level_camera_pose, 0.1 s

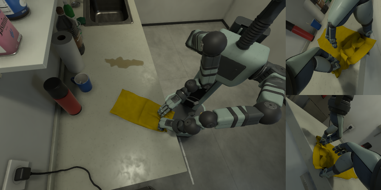R 185 731 304, -31 92 -23, -74 -38 -55, 74, tips 12 -4 105, 18 83 105, 4 83 105, -11 83 102. L 164 740 226, -1 100 0, 91 1 -42, 0, tips 14 -32 105, 19 -43 106, 3 -38 105, -11 -38 102. Camera 755, 6 87 49, 100 -7 0
R546683326469592477426462445074t500500500i500500500m500500500r500500500 L541685306499600500591501458000t500500500i500500500m500500500r500500500

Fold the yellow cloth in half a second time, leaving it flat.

R544681325469592477426462445074 Lt500481492i498511495m501505497
